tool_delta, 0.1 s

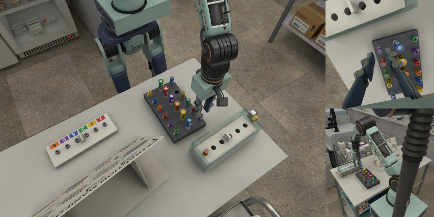R 138 670 399, 0 100 0, -86 0 -50, 28. Base. Camera 792, 0 86 51, 100 0 0

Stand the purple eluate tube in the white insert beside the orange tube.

R500500500 B500500500
